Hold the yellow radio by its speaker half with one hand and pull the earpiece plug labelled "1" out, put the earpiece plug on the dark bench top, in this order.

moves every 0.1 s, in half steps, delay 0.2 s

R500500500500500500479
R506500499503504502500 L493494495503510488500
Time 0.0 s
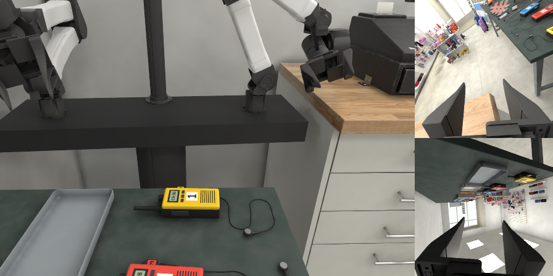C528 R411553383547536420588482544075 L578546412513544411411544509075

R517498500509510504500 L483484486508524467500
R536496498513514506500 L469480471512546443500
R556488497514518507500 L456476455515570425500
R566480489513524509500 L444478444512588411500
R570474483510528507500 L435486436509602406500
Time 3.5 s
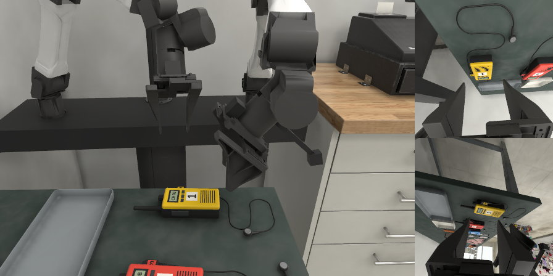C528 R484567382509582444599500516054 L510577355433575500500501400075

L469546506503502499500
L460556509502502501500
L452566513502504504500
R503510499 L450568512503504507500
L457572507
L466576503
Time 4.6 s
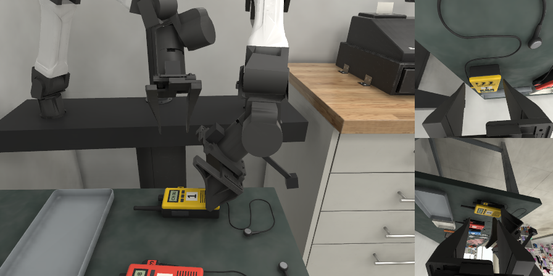C528 R484567382509582444599500516054 L501591357433574502497500400075

L488518504502500504472
hold
L489516509505500503500
hold
hold
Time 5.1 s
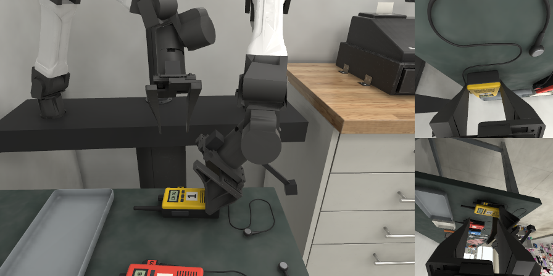C528 R484567382509582444599500516054 L501593356432574501497499400058

hold
R498508467489498498500 L499528519519492496500
R495510436477492494500 L510538528534484489500
R494520403465488491500 L521546529549470485500
R487528382456484489500 L530552528563458483500
R493526376450480488500 L533556525568450482500
R508518382446478483500 L532560524572448484500
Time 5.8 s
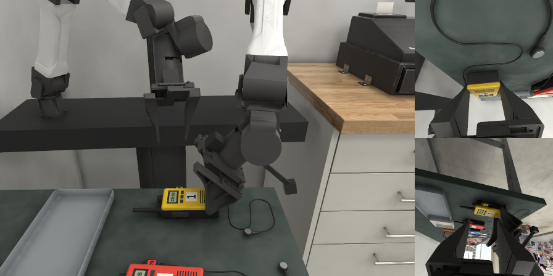C528 R483572377510580441598501518054 L501593355432574502502504400058

R519514402449478482500 L533560523568448486500
R524510422455480484500 L534562521564454488500
R533500438464484485500 L537566520552468487500
R538494448474490485500 L537568520542480488500
R530494460482494490500 L537570523
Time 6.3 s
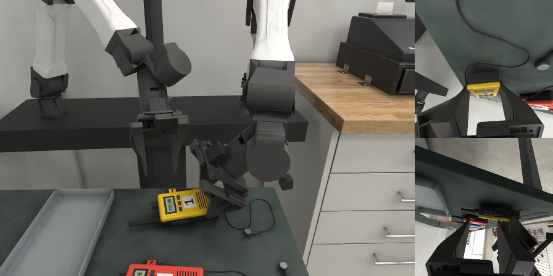C528 R480581362520566428596502528054 L501592352430571505523529407058

hold
hold
hold
R511516484498500499500
R519528479502500497500
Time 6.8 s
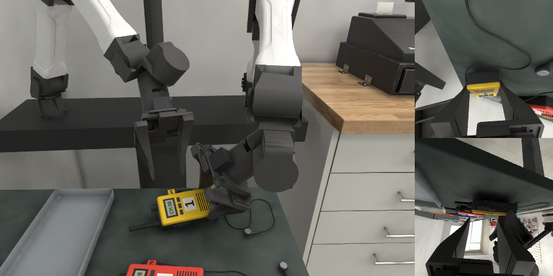C528 R484579358526559423595498531054 L501591352428569507526537411058

R523544474503500495500
R525552471503502495500
R523548474
R522538479501500496500
R521524483
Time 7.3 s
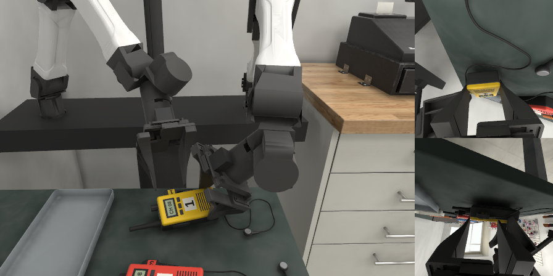C528 R485585356525560424595499530054 L501591352427568507526537411058

hold
hold
L532574532520500482500
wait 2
R510528492
R507534493503498499500
R507536493
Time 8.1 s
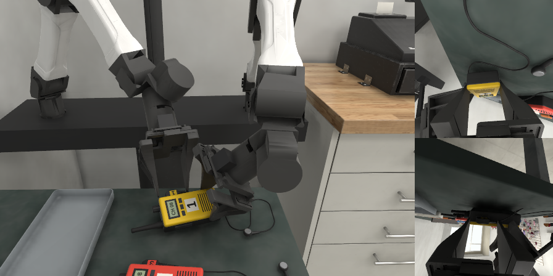C528 R486587355525559424595498530054 L502591351427569506527537411058

hold
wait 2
R502540497505498503500
R502544497
R501546498
hold
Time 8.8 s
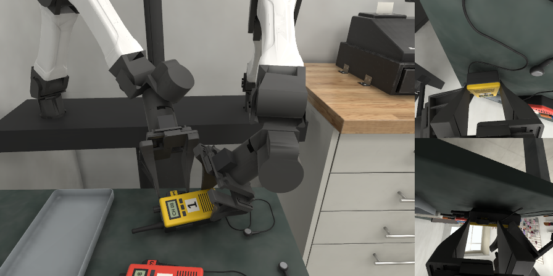C528 R487587354526559423595497530054 L502591351428569506527537411058

R499544497
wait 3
R493542500507500507500
R493546500
R492546502
hold
hold
R492546502507498507474
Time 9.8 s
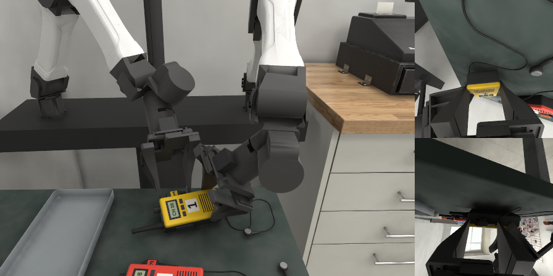C528 R488588354526558423595497530054 L502591351428569506527537411058

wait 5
R490524515506498509500 L556604521515498464500
R490506529506496512500 L585636510509496448500
R485502546508492517500 L607666513510494436500
R476502559510490524500 L626690518512494426500
R470502569511490530500 L635702520513494421500
R466502578515488532500 L639710523513492417500
R463502586 L639710523
R462500590517486531500
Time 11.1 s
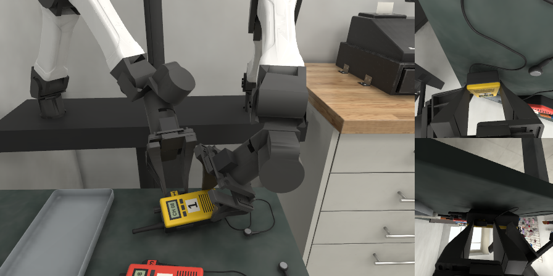C528 R489587355528558424595496532038 L503592351428569506528536411058

R467498591519486525500
R472496590518484520500
R476492588519484515500 L645706512508492418500
R482490587519484511500
R485490582518484510500
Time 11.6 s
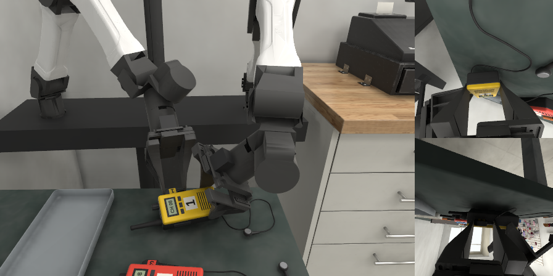C528 R488587357526560425595498531038 L502593352429569508527538412058

hold
hold
hold
hold
L651706502
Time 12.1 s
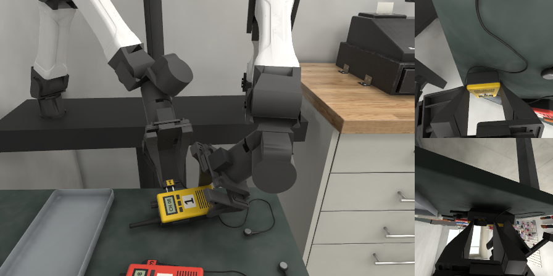C528 R486585363528563427594498534037 L501593353428569509528540413058

hold
hold
hold
hold
hold
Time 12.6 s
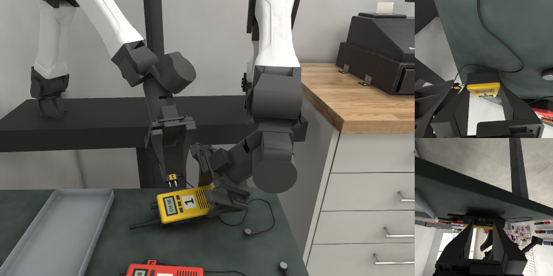C528 R486586367528566431593499537037 L501593353428569509529541413058

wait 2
R487500505506502499500 L609636485492502444500
R479504502507504500500 L573576472484506467500
R476504500 L554556479476504471500
R472502498508506498500 L540546488464502471500
R473500494507506497500 L533542494449502468500
R474494492503506495500 L531542494439500465500
R476490489503506492500 L527540496440498464500
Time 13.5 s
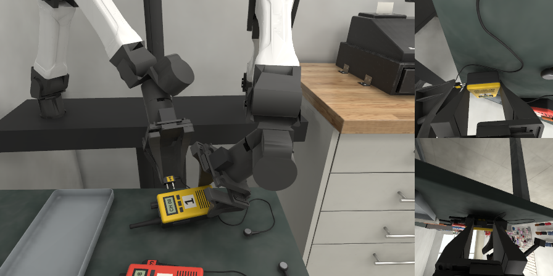C528 R484588366527567431593499536037 L501591353427569505528536411058

R479488485501506491500 L524538497447496468500
R479488481500508490500 L525536495
R475492476500508490500 L526532494
R469514478501506496500 L526530491491492484500
R461534483503502502500 L527526489500492486500
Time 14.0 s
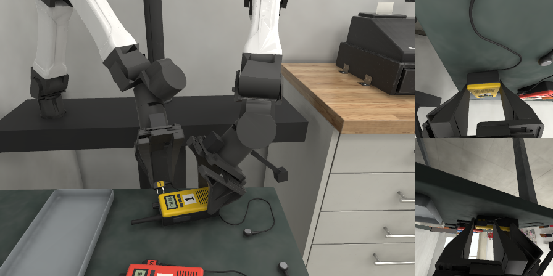C528 R480590364524569432594499533037 L501593355434574485528505404058

R460544487 L525524488501494488500
R460550492504500508500 L525522485
R462554496
R464554499
hold
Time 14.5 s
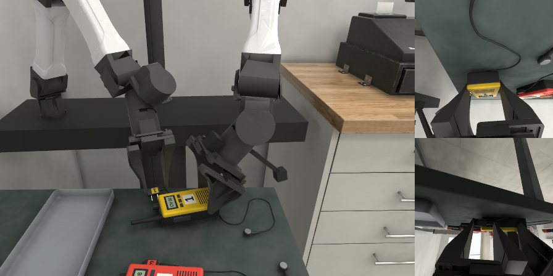C528 R477592361526568431595495531037 L501593355435574484529504404058

R471540504
hold
hold
R479534505504500512515 L512512496499498494517
R485530507 L504498498500500500500
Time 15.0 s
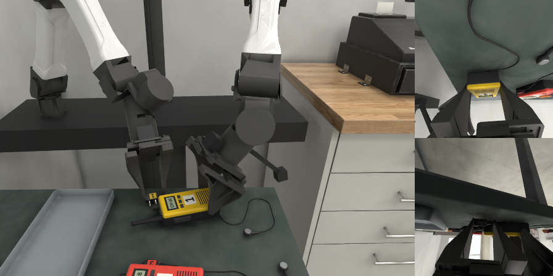C528 R476594361526568431595495531037 L501593355435574483529504404058

R491494513503502507500 L509470497498502503500
R492450522499504502500 L523442494497504505500
R483420535 L542416495
R473396550500506500500 L561390493494504505500
R469380559498504499500 L571372493489504505500
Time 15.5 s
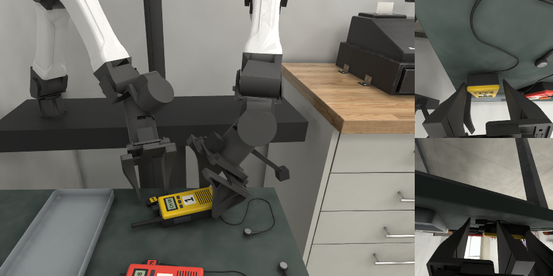C528 R476595362525569432595497532052 L502593355435575485529505404075

R463390564 L573370499
R454416563 L566386506492506504500
R452442559503506509500 L554406510
R454470546 L534432514
R461488532
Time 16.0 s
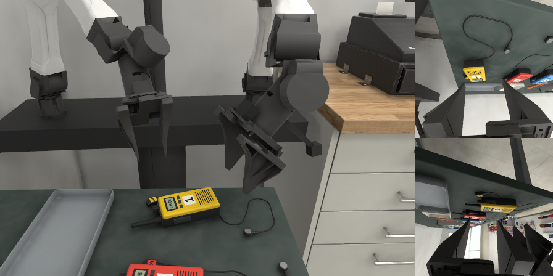C528 R475573370529566430594493533052 L516576352435573480530500405075

R468500519
hold
R481506506502502504500
R497518493507496505500
R513534477512488508500
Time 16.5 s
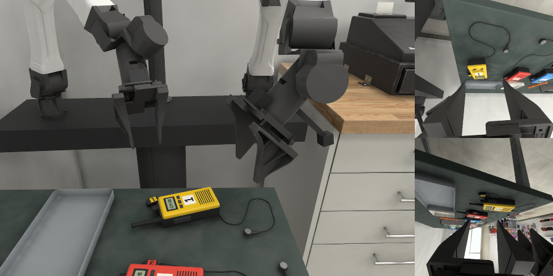C528 R471571374526568431595496531052 L519573355435574483528504404075

R522560461521478512500
R526584445531472519500
R525594442537466523500
R518592452542464524500
R515586467539466522500
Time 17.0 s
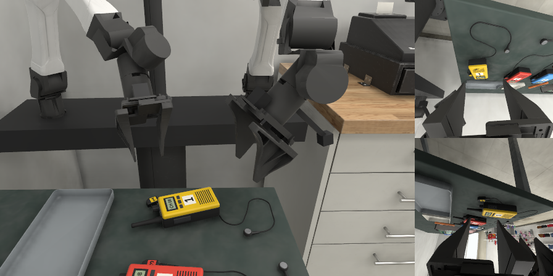C528 R473578368526574438593498535052 L519573355435574484528504404075

R512580482532470517500
R505580496
R497578505
R493568507
R495552504
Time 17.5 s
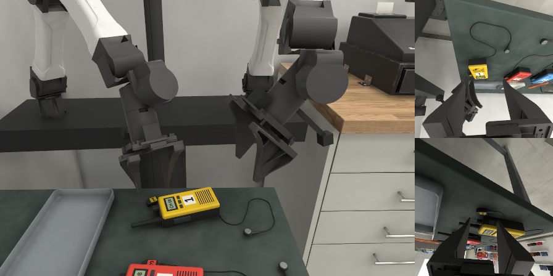C528 R476591360525585454588499547052 L519573355435574484528504404075

R497538498
R497528498502496501500
R496526499
hold
R493526503503496502495
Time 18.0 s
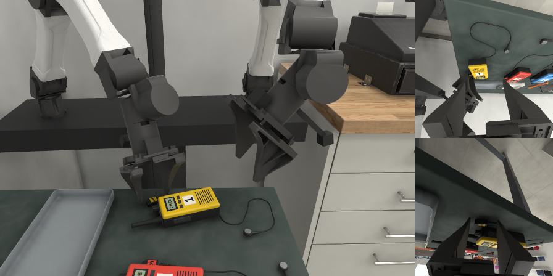C528 R476596361526586456587499550052 L519572355435574484528504404075

hold
R493528500
R493530500503498502488
hold
hold
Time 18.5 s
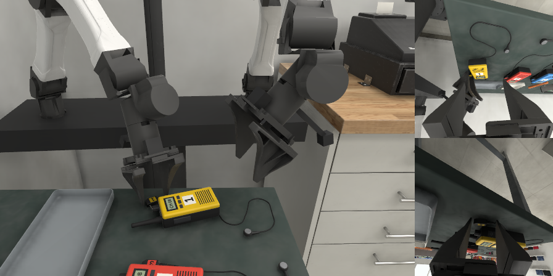C528 R476596360526586456587499550039 L519572355435574484528504404075

hold
R494518505503498502497
R501500513501500498500
R502492518497502498500
R499490523497504498500
R495492525
R492494529
R492496526
hold
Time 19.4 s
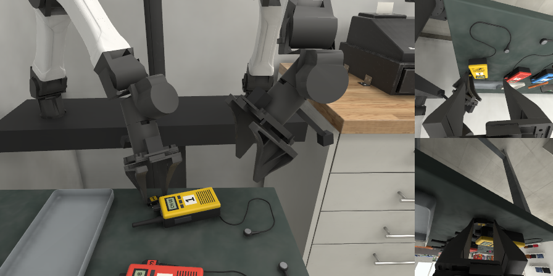C528 R477596362527585455587499550038 L519572355435574484528504404075

hold
R489496512501504503500
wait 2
R489502512501502503514
R491500513
R491476516499502502500
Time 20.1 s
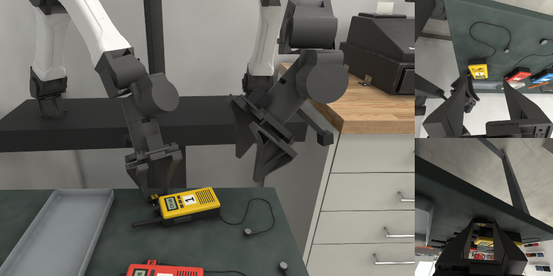C528 R477596363528584454587498549038 L519572355435574484528504404075

R492446519499504502500
R481424535501504503500
R473402550499504504500
R468388558
R461390563
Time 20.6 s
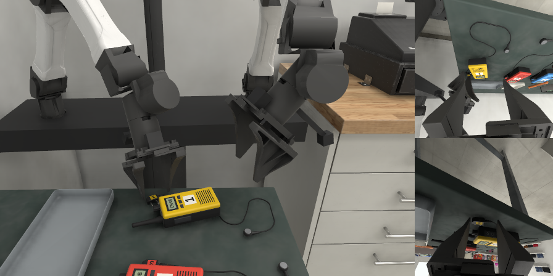C528 R477594365527585455587499549052 L519572355435574484528504404075

R456408564
R455430559
R458458547
hold
R471496521504504508500
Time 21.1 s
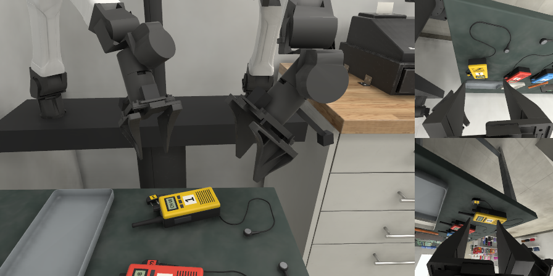C528 R475574373530583453587497550052 L519572355435574484528504404075

hold
hold
hold
hold
hold
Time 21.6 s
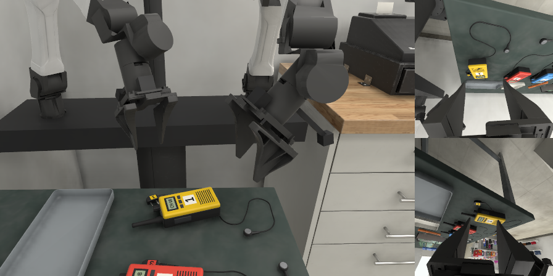C528 R472573376527585454587499550052 L519572355435574484528504404075

hold
hold
hold
hold
hold
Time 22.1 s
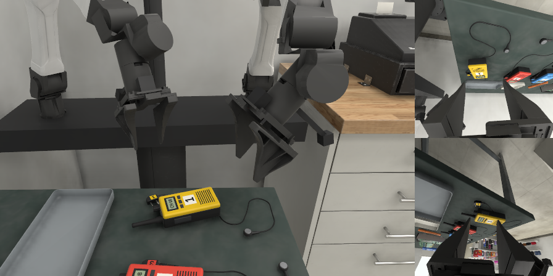C528 R472573376527585454587499550052 L519572355435574484528504404075

hold
hold
hold
hold
hold
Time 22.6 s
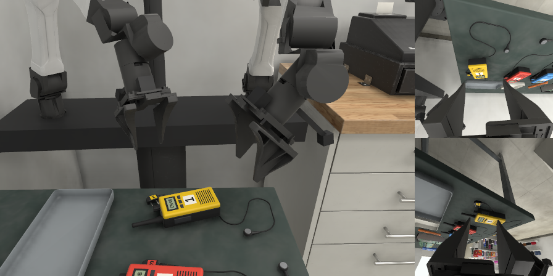C528 R472573376527585454587499550052 L519572355435574484528504404075

done
